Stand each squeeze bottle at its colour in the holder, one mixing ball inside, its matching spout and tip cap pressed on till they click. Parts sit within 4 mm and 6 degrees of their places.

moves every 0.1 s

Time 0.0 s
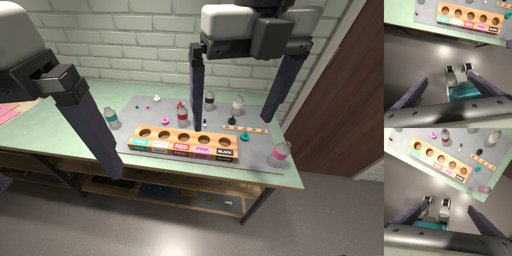C544 R522551303500600500599500517128e595496289 L460549273500600500599500517128e390496249

hold
B500500506
B500500520
R499500500 B500500538
B500500551
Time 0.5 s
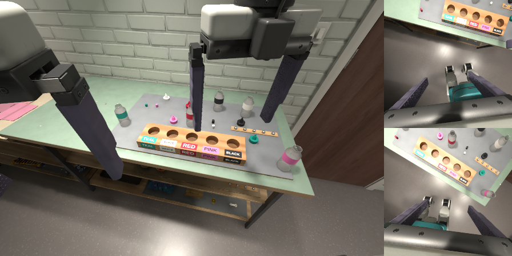C544 R522551303500600500599500517128e596496287 L460549273500600500599500517128e391496251

L499500499 B500500555
B500500550
L500500500 B500500537
B500500519
B504500504
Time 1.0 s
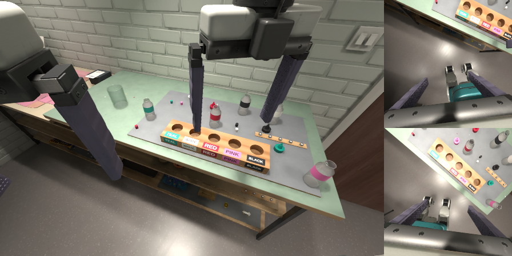C544 R522551303500600500599500517128e595496289 L460549273500600500599500517128e390496249

R501500500 L501500501 B515500499
B528500499
B540500500
B550500500
B557500500
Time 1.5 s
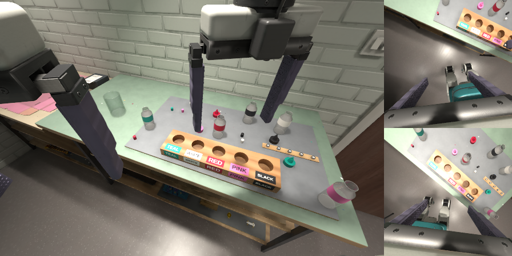C544 R522551303500600500599500517128e595496286 L460549273500600500599500517128e391496246

B561500500
B562500500
B560500500
B555500500
B548500500
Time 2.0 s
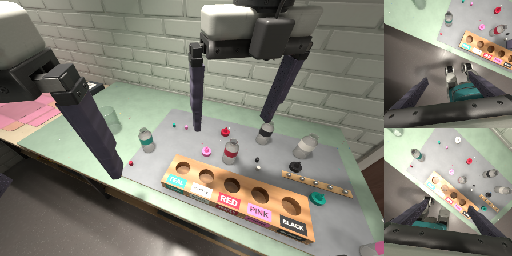C544 R522551303500600500599500517128e595496286 L460549273500600500599500517128e391496246

B538500500
B527500500
B514500500
B504500497
B499500487
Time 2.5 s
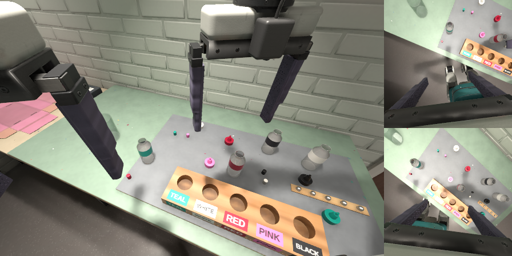C544 R522551303500600500599500517128e595496290 L460549273500600500599500517128e390496248

B499500473
R501500501 L501500501 B500500460
R502500501 B500500448
L501500500 B500500439
B501500432
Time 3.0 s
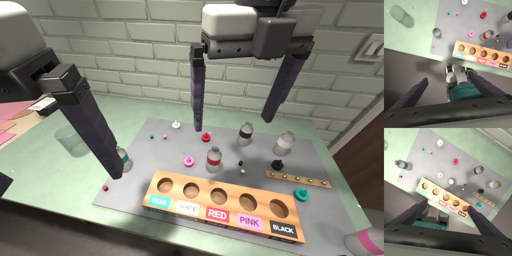C544 R522551303500600500599500517128e593496292 L460549273500600500599500517128e389496246

B501500429
B500500428
B500500430
B500500436
B500500444
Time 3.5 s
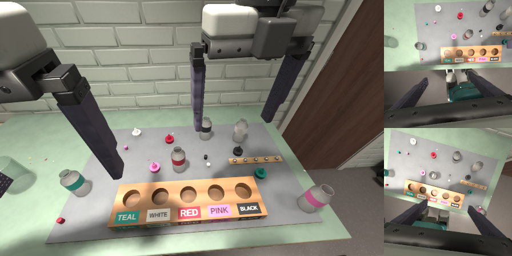C544 R522551303500600500599500517128e593496291 L460549273500600500599500517128e389496246

B500500454
B500500466
B500500480
R499500500
R498500500 L499500499
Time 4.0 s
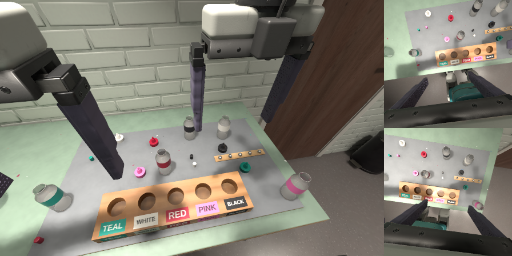C544 R522551303500600500599500517128e595496289 L460549273500600500599500517128e390496249

hold
hold
hold
R502505507500500500460 L494505502500499500460
R503510515500500500460 L486511505500497500460
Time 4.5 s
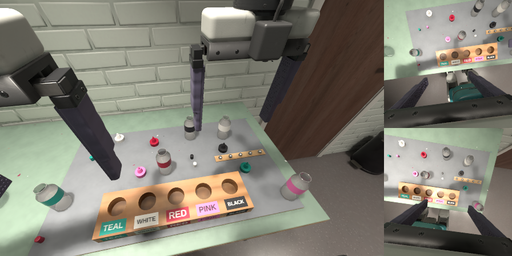C544 R522552305500600500599500517128e595497290 L458551273500600500598500518128e389497248

R506518526500500500460 L475519509500496500460
R509525536 L467526511500494500500
R509529541500500500460e502516510 L462530512500493500460
R509529541500500500460 L462530513500493501460
R509526536501500500471 L465527511500494501476
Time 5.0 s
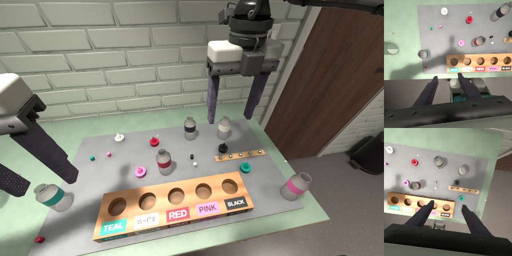C544 R527565323500600499599500517088e596505295 L442564279501600500596500529063e378511242

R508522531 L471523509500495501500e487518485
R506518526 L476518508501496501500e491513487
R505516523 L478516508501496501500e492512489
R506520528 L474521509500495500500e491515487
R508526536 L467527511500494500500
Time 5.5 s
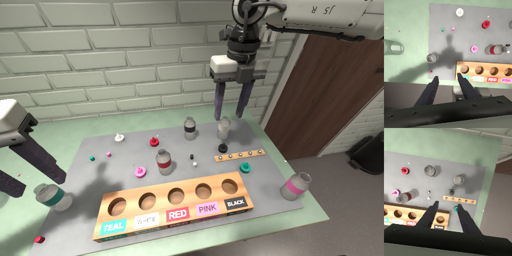C544 R531578341500600500599500517059e594512299 L425577285500600500592500538059e372520234

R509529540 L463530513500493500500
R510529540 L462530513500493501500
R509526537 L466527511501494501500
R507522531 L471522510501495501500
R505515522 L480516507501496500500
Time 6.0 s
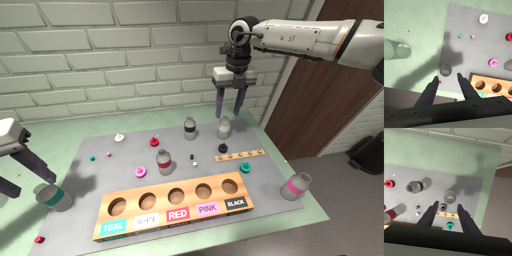C544 R536592360500600499599500517059e588521305 L407592291500600500587500549059e368529227

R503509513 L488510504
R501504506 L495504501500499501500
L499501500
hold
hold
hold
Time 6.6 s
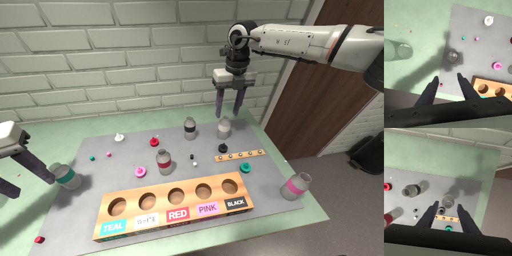C544 R536594362500600500599500517059e586523306 L405594291500600500587500550059e368530226

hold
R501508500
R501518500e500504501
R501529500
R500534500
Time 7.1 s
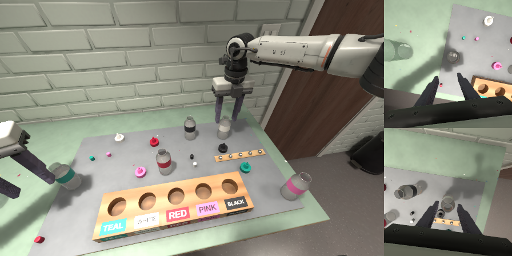C544 R537601363500600500598500517059e586525307 L405593291500600500587500550059e368530226

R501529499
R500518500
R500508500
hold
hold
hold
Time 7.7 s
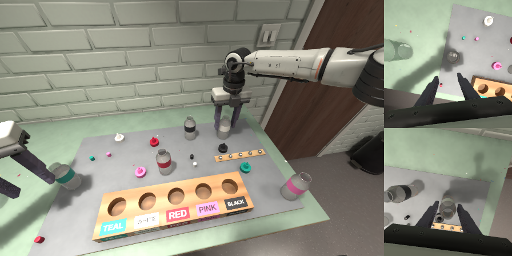C544 R537610362500600500599500517059e586529307 L405593291500600500587500550059e368530226

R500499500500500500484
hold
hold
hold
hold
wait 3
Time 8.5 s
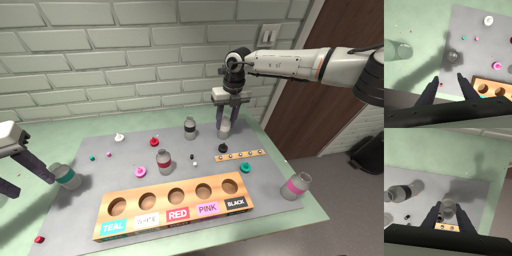C544 R537610362500600500599500517045e586529307 L405593291500600500587500550059e368530226

R498492498 L500498501
R494482494 L500496503
R485474484 L500495508
R476471474 L499496512
R469473466 L499499515
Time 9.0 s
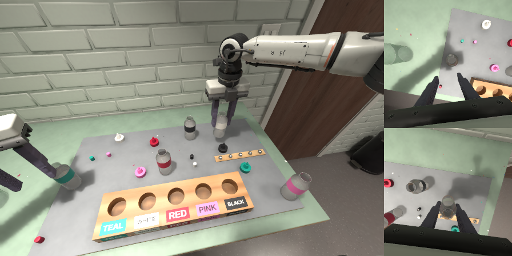C544 R529598354500600501599500517045e587524306 L404592295500600500587500550059e368529229

R466478462e491482498 L499500515
R465483461e488483499 L499501513e503494509
R464486460e485486500 L499501512
R464487460 L499501514
R463488460 L499502515
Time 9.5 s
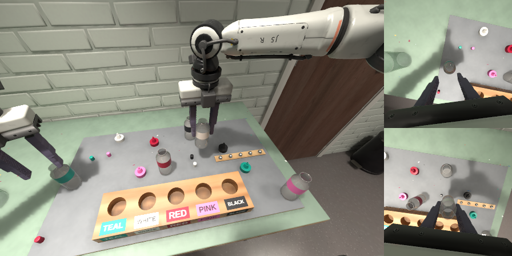C544 R509589332500600501599500517045e580515305 L404592303500600500587500550059e370527236

R463489460 L499502514
R464489459 L499502512
R464489460e471486498 L499501508
R463490460 L499501504
R463494459 L500501502
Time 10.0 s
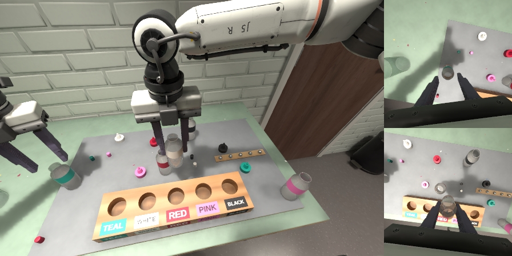C544 R488584310500600501599500517045e565508305 L404593308500600500587500550059e372526240

R464499459
R465506461 L500500500
R467515464e463500494
R475525473
R484530483
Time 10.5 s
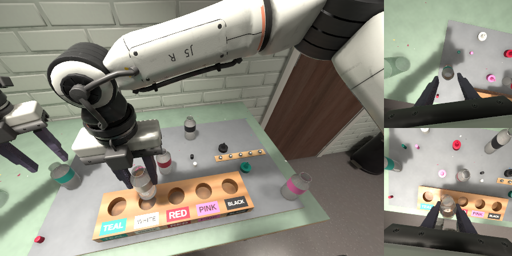C544 R472591291500600500599500517045e545507303 L404593308500600500587500550059e372526240

R493526492
R498518497
R500508499
R500502500
hold
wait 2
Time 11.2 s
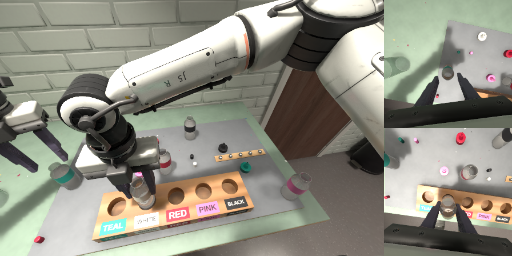C544 R471598290500600500599500517045e542511303 L404593308500600500587500550059e372526240

R500504501 L500509500
R500510501 L500520500
R500516500 L500530500
R500518500 L500534500
R500516500 L500528500e499506500
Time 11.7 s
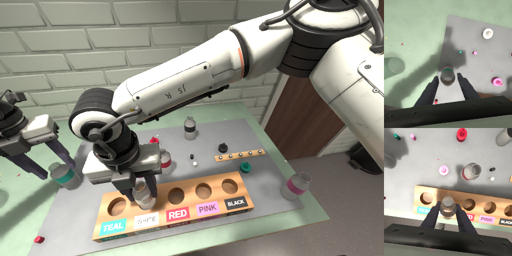C544 R471604290500600500599500517045e541514304 L404605308500600499587501550059e372530241

R500511500 L500518500e500502501
R500506500 L500508500
R500502500
hold
hold
R500501500500500500514 L500500500500500500484
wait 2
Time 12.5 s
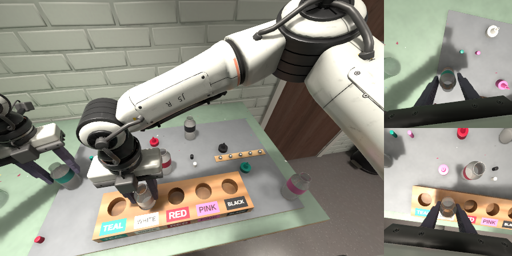C544 R471607290500600500599500517045e540516305 L404610308500600500587500550059e372531241

hold
hold
hold
hold
hold
R500491500 L501496500
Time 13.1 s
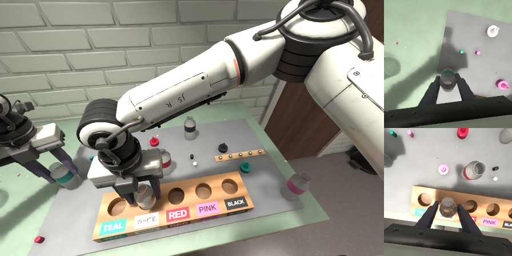C544 R471607290500600500599500517059e540516305 L404610308500600500587500550047e372531241

R500481500 L502491499
R502468500 L507485497
R505459501e510478494 L513482494
R514461501 L521482490
R524470502 L527484488
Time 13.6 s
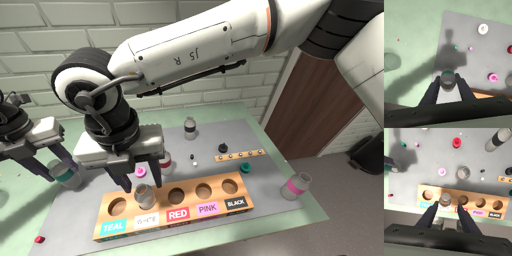C544 R475589290500600500599500517059e546507303 L411601304499600500587500550047e372529241

R537484503 L530487487
R546494504 L530490487500500499500
R551501504 L527493488
R552503504e550500497 L523495490
R551504504e550501493 L518497492
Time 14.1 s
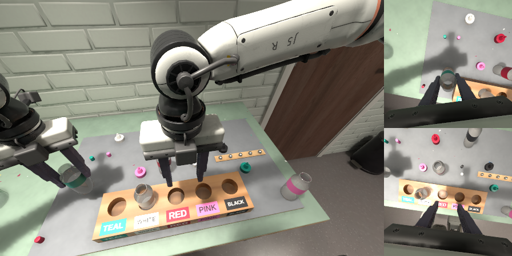C544 R501587292499600500599501517059e572505303 L425597298500600500587500550047e373526243

R551504504e551505491 L515497493e504494505
R552504505e552509488 L517497492e504493506
R552504505e552511484 L522497490e506494508
R552504504e551514479 L528497488e508493512
R552504504e551516474 L531497487
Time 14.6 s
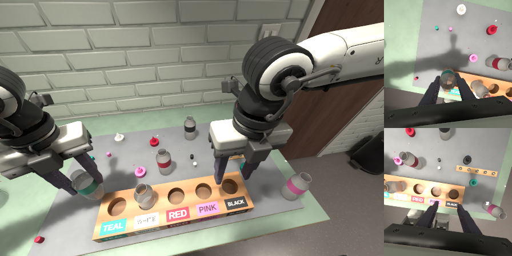C544 R530589295499600500599501517059e602511294 L437595292500600500587500550047e376522248

R552504505e549519470 L530499487
R552504505e546522466 L527501487
R551504504 L522503490
R552504504 L517505493
R552504505 L510506496
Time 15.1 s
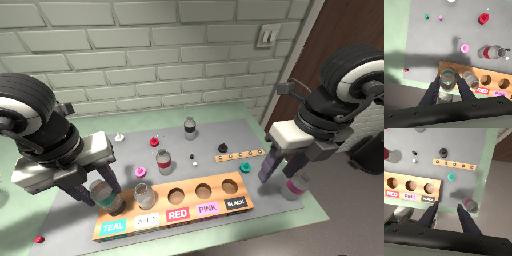C544 R558591297499600500598501517059e627525273 L450597287500600500587500550047e382520256

R551503505 L504505498
R546503505 L501503499
R539503504
R527502503
R516501502
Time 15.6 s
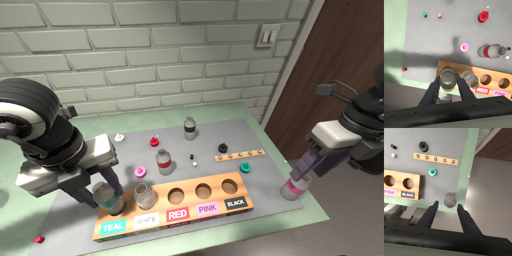C544 R578593298499600500599501517059e637538254 L450598287500600500587500550047e382520256

R508501501
hold
R500500501
hold
hold
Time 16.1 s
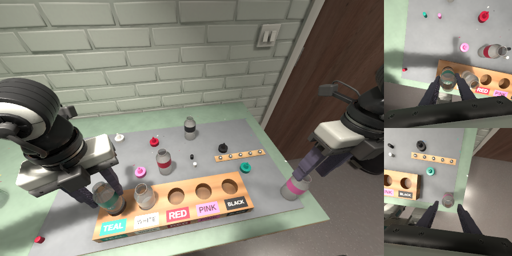C544 R580593298500600500599500517059e638539253 L450598287500600500587500550047e382520256

hold
R500509501 L500505500
R500519501 L500510500
R500530500 L500516500
R500534500 L500519499
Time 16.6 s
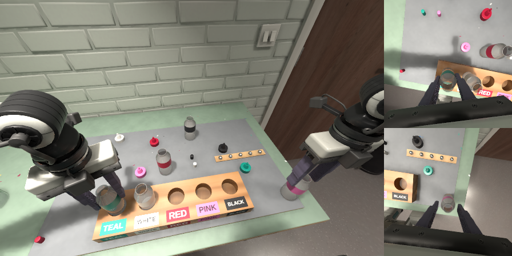C544 R580601299500600500599500517059e638540252 L450602287500600500587500550047e382522257

R500528500 L500517499
R500518500 L500511500
R500508500 L500506500
R500502500
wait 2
R500500500500500500483 L500500500500500500512
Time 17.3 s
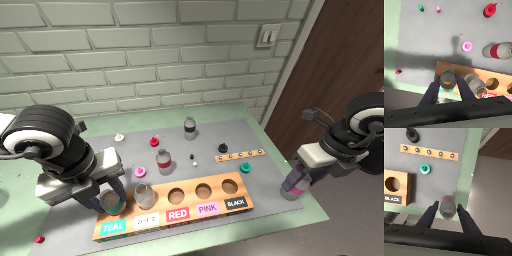C544 R580610299500600500599500517059e638541252 L450608287500600500587500550047e382525258

hold
hold
hold
hold
hold
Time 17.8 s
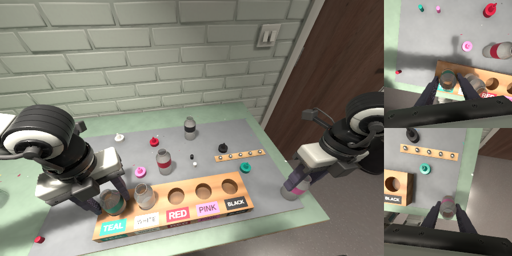C544 R580610299500600500599500517046e638541252 L450608287500600500587500550059e382525258

hold
hold
R499493500 L500492500
R495486500 L500482501
R484480500 L502468503500501500500
R472477499 L504458506500502501500e506477498
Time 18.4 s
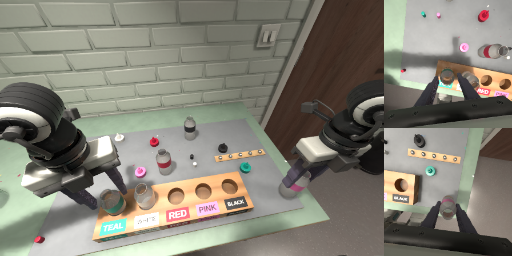C544 R575603299500600500599500517046e637539255 L451597288500600500587500549059e382522257

R462479499e485473537 L510457515501504501500
R457484499e480469541 L516464525502506501500
R456489499e476471540 L522477534502509501500
R456493498 L527489541503511501500
R462496499 L529499544504512501500
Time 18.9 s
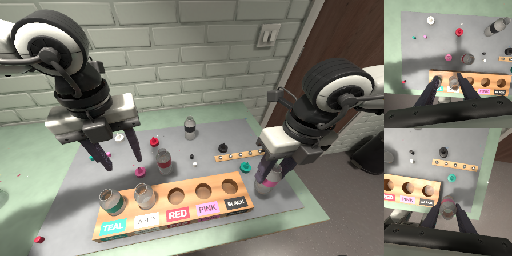C544 R554596298501600500599499517046e625524277 L460583302498600504593500537059e394512266

R469498499 L529505545504512501500
R473498499 L529508545505512501500
R472498500 L529508545505512501500
R464498499e467485524 L529508545505511500500
R457498499e457484527 L529508545505511500500
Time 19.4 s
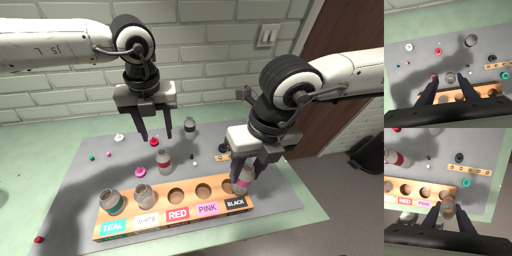C544 R534595298501600500599499517046e610516291 L478587329498599511599500513059e413516281

R454499499e454485525 L529508545505512500500
R454501498e455491522 L529508546505512500500
R460503499e460497518 L529508546505512500500
R468505499e468499513 L529508545506512500500
R480507500 L526507540505510499500
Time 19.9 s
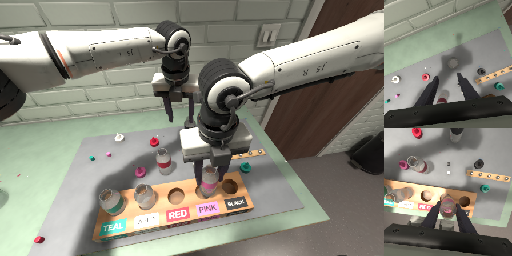C544 R513596297501600500599499517046e586512302 L495591352502598519600500491059e436523289

R490507500 L522506534504509499500
R497504500 L515505525504506500500
L509504516503504500500
L503502508
R500500500
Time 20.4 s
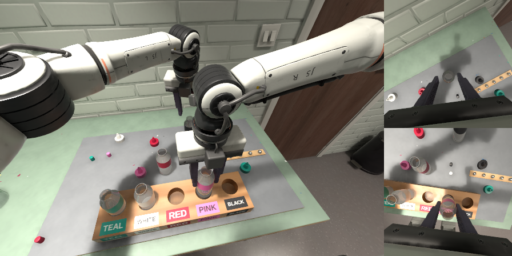C544 R511598297500600500599500517046e584512303 L501592362504598522598500482059e449528290

hold
hold
hold
R500505501 L500506500
R500510501 L500512500
R500515501 L500522501
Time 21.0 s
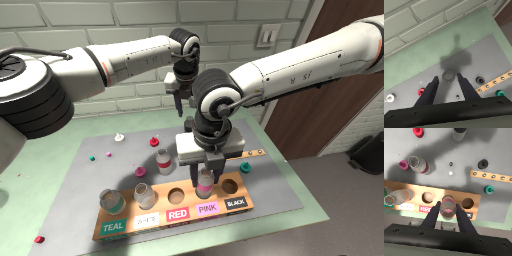C544 R511600298500600500599500517046e583514304 L501595362504597522598500482059e449529290

R500518500 L500529501
R500516500 L500529500
R500512499 L501525499
R500506500 L500518500
L500511500
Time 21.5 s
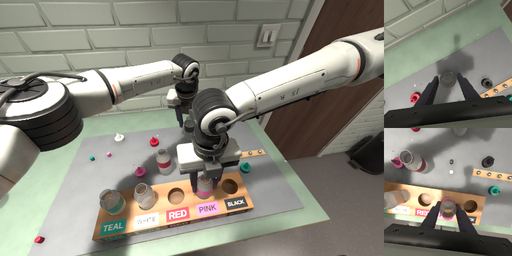C544 R511607297500600500598500517046e582517306 L501609362504597522598500482059e449536291

hold
L500501500
hold
hold
R500500500500500500514 L500500500500500500484
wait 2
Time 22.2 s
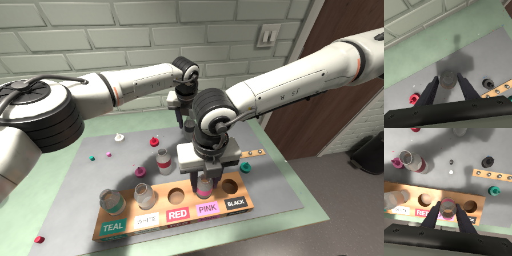C544 R511607297500600500599500517046e582517306 L501610362504597522598500482059e449537291

hold
hold
hold
hold
hold
R500493500
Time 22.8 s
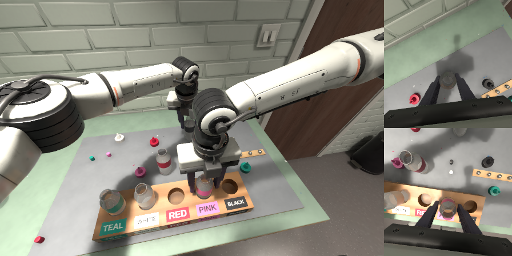C544 R511607297500600500599500517060e582517306 L501610362504597522598500482046e449536291

R500484500
R500471500e504484493
R501462499e506480490 L500499499
R508464497500502500500e512483488 L500492497
R517471494500504499500 L498484493500501500500
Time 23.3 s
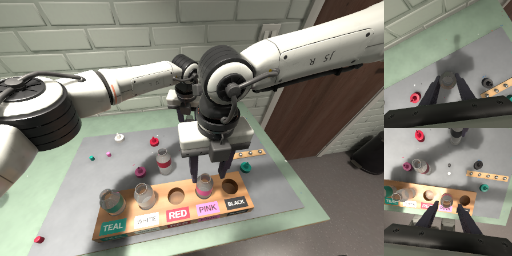C544 R514590297500600500599500515060e586509301 L501607361504597522598500482046e448535291

R529482490500506500500 L495476481500502500500
R538492488500508500500 L492471469500503500500
R544503489499510500500 L492469461500505500500e464471493
R546511492499511499500 L494471457499506500500
R547515497500512499500e544518473 L498473455499506500500
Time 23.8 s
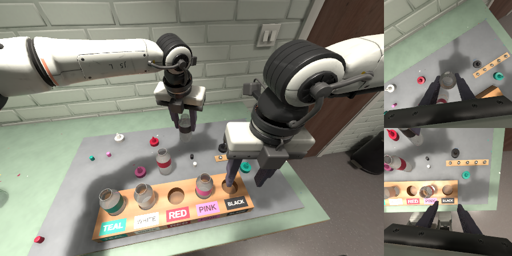C544 R536590291500600500600500498060e608512290 L497592342506597523597500474046e431522288

R545517501500513499500e542521470 L502473455498506500500
R544519506500514499500e538526469 L507473456498506501500
R543520513500515499500e534528468 L513475458499506501500
R539520521500515499500e525525473 L520477460499506500500
R534520527500515499500e515519481 L526478462499507500500
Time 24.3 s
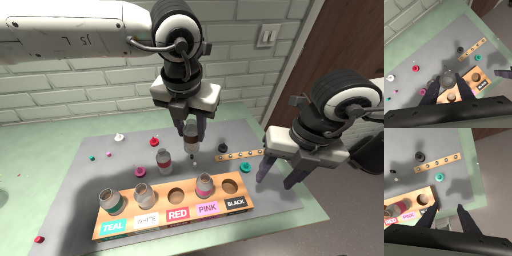C544 R559600298499600500595500470060e628527273 L504578319508597521593500463046e426512284

R528520534500515499500 L532483465499507500500
R523519540501514499500 L538490467500507500500
R517518543501513499500 L541501472500506500500
R512517545501512500500 L542513478500506500500
R508515546501511500500 L536528484499505499500
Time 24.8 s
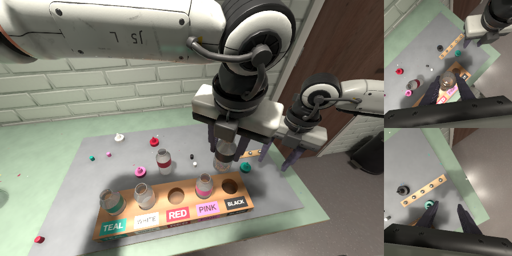C544 R569610318500600500586500449060e628531274 L523577305510597520588501453046e442508284

R505514546501510500500e483495524 L528538489500503499500
R501511542501509500500e482493523 L517540494500502499500
R499509535501507500500e483498521 L508536497
R498506524501504500500 L503526499
R499504514501503500500 L501516500
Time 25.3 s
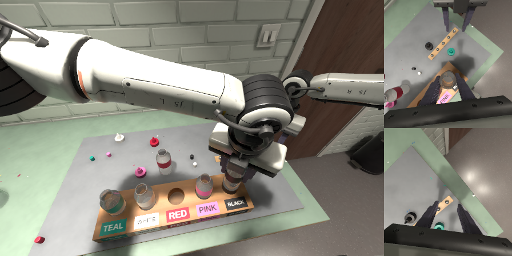C544 R570616338500600499577500436060e620530285 L532597301511597519587500450046e450517287

R499501507 L500508500
L500502500
hold
hold
hold
R500501500500500500465 L500504500
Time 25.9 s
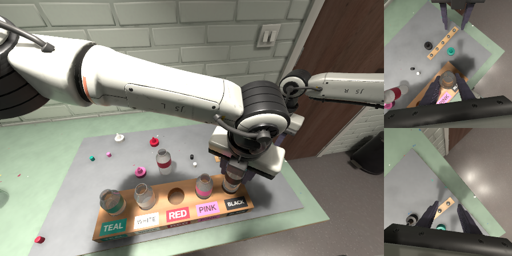C544 R570616339500600500576500435060e619530286 L532598301511597520587500450046e450518288

R501503499 L500510500
R501506499 L500515500
R500507500 L500518500
R500508500 L500517500
R500508500 L500512500
